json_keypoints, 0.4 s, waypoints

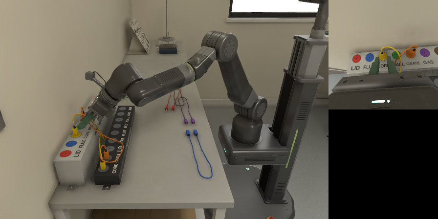R 758 346 149, 71 0 -71, -1 -100 -1, 22. Base. Camera 494 1053 567, -1 -89 -46, -100 1 0
{"arm": {"points": [673.4, 345.2, 233.8, 758.6, 366.5, 149.4, 758.3, 324.7, 148.9]}, "base": [0.0, 0.0, 0.000]}

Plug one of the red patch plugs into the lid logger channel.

{"arm": {"points": [632.8, 304.7, 262.7, 711.0, 326.7, 171.9, 705.0, 285.7, 166.4]}, "base": [-0.2, 0.0, 0.000]}
